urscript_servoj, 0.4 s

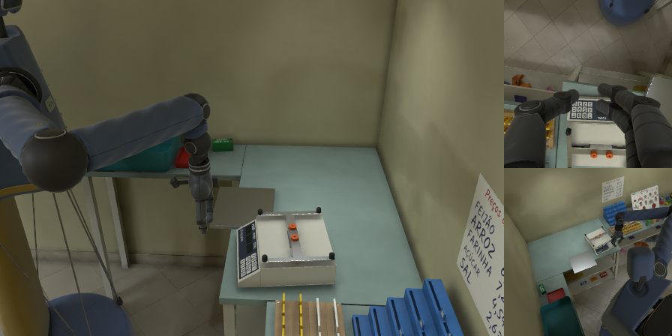R joints 118 74 -120 124 -83 4 62, 570 -491 213, 1 0 -100, 25 97 0, 29, tips 0 -26 177, 15 25 178, -15 25 178. Torso joints 747. Base. Camera 392 -1646 1048, 24 84 -49, 96 -28 -1
servoj([2.0600, 1.2885, -2.1012, 2.1572, -1.4453, 0.0632, 1.0908])
rq_move(207)
set_thumb([0.000, -0.026, 0.177])
set_index([0.015, 0.025, 0.178])
set_middle([-0.015, 0.025, 0.178])
set_torso([0.747])
set_base([0.000, 0.000, 0.0000])

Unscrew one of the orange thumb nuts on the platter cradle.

servoj([2.0616, 1.2905, -2.1005, 2.1608, -1.4463, 0.0628, 1.0926])
rq_move(206)
set_thumb([0.000, -0.027, 0.176])
set_index([0.015, 0.026, 0.178])
set_middle([-0.015, 0.026, 0.178])
set_base([0.091, -0.058, 0.0965])
